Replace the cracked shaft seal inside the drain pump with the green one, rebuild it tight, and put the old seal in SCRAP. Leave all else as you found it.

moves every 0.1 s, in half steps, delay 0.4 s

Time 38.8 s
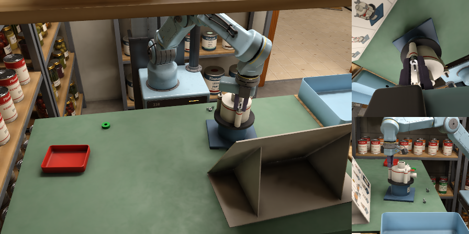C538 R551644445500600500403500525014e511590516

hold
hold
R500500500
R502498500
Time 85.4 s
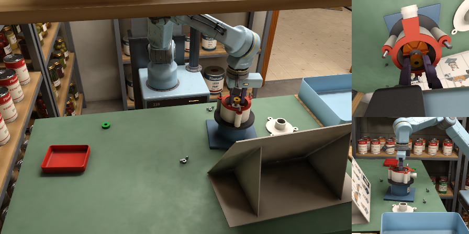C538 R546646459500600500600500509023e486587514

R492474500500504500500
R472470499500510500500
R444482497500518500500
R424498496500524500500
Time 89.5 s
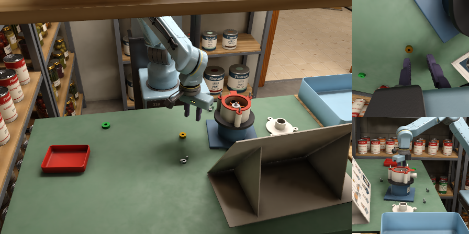C538 R514655458500600500586500448031e471580523

R586492508500494500500e547520474
R560504505500496500500
R534510502
R512508501
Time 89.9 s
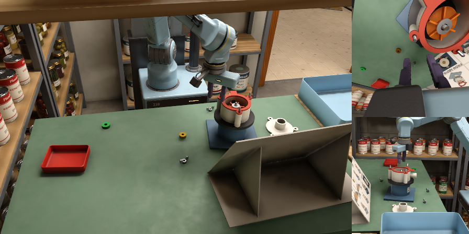C538 R534640460500600499588500453031e483580522

R504504500
R500500500
hold
hold
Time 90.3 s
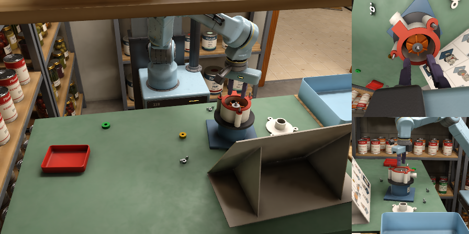C538 R546641461500600500589500455031e488583519

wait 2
R500516500
R500532500
R500540500
R500536500
R502526500
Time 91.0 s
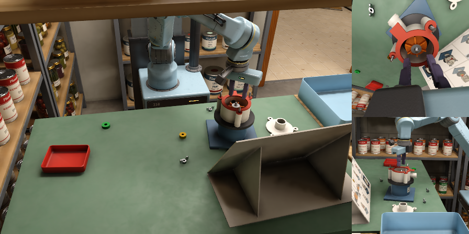C538 R546641461500600499589499455031e488583518

R504516498500500500469
R504508498
hold
R502502500
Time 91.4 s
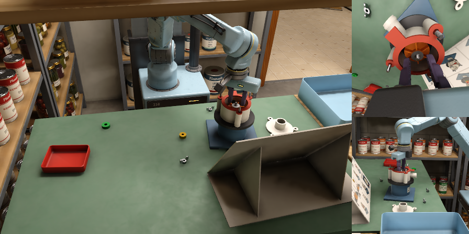C538 R546649461500600500589500455031e487585516

hold
hold
hold
R500478500
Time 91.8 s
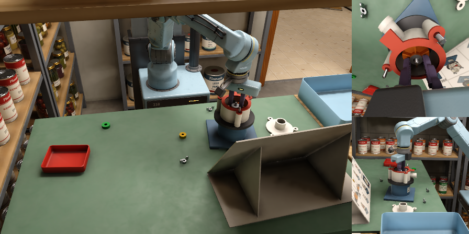C538 R546650460500600500589500455023e488585516

R500456502
R494448506
R487456513
R471468527
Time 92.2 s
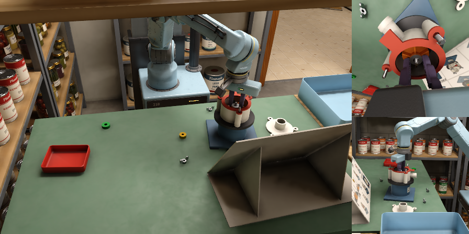C538 R546650460500600500589500455023e488585516

R456482544
R445492555502502500500
R441500559
R452508548
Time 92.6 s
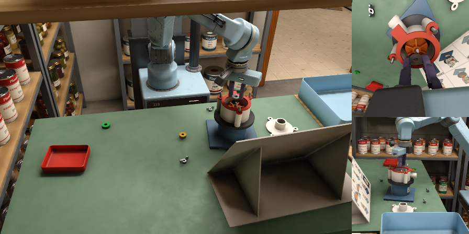C538 R544640462500600500589500455023e486580522

R466518538e476482535
R460542540e474484533
R448564551500502500500e474482539
R449572553e478486535
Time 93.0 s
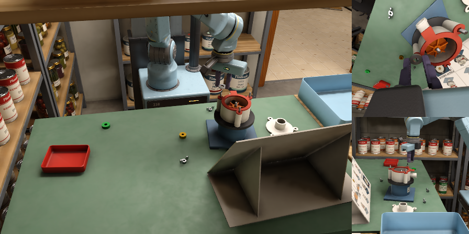C538 R533639474500600500589500455023e478572535

R454574546500502500500
R468576534
R479580521
R485586515500502500500
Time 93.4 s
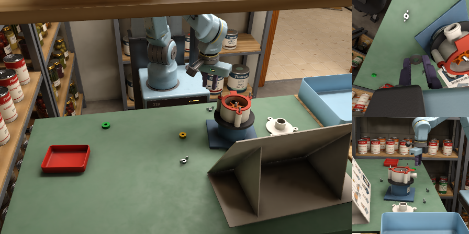C538 R523649484500600500589500454023e473568542

R487586513
R492566508
R498546504
R500528500
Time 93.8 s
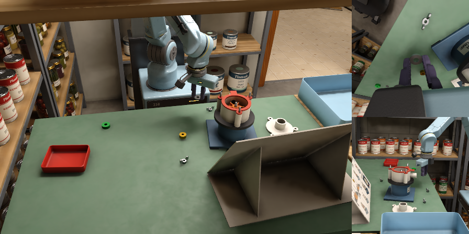C538 R516669491500600500588500453023e471570539

R500518500
hold
hold
hold
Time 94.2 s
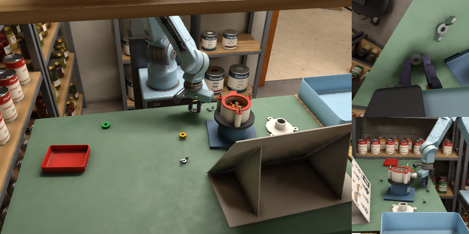C538 R516680492500600500588500453023e471574532

R500500500
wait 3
R500500500500500500510
R500500500500500500509
hold
hold
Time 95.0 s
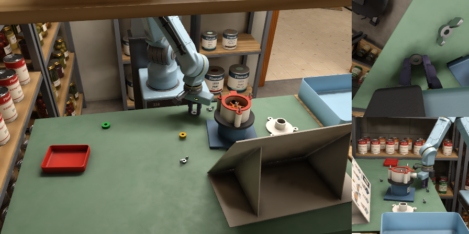C538 R516681492500600500588500453023e471574532

hold
hold
R496484500
R496462500
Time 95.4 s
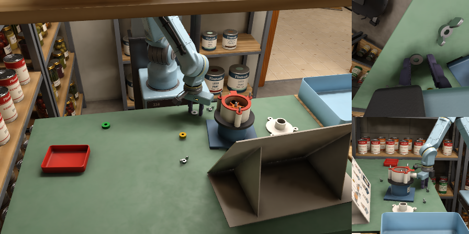C538 R516681492500600500588500453032e471574532

R504428494
R517400483500502500510
R529386471
R538386462
R546396454
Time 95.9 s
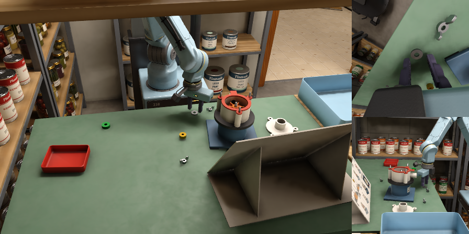C538 R515673491500600500588500453032e470571538

R553408445500502502500
R559436439
R565462435502502500500
R570486428500502500500
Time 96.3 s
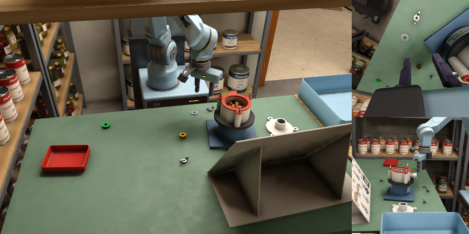C538 R523648484501600499588499452042e474568543

R572502426
R553510447
R530512468
R511508487
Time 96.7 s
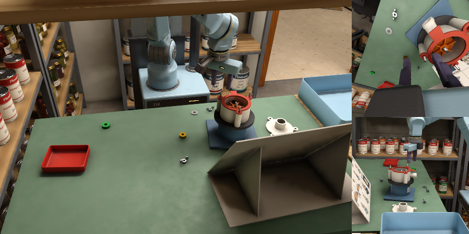C538 R537638470500600500587500450042e481575529

hold
R500502498
hold
hold
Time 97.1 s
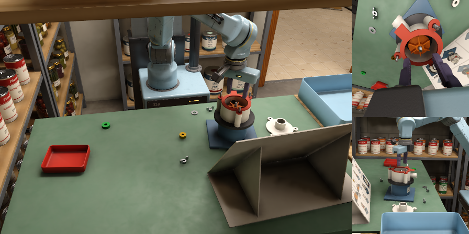C538 R545640462500600500587500450042e488581520

hold
hold
R500518502500504500500
R500538502500506500500
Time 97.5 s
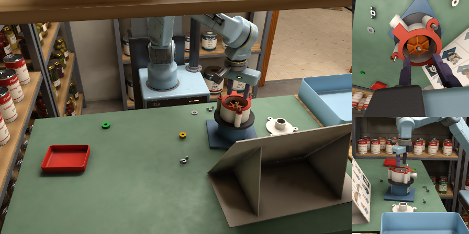C538 R545641462500600500587500450042e488582520

R500548500
R500546500
R504534498
R506520496500500500460
R506508498500500500460
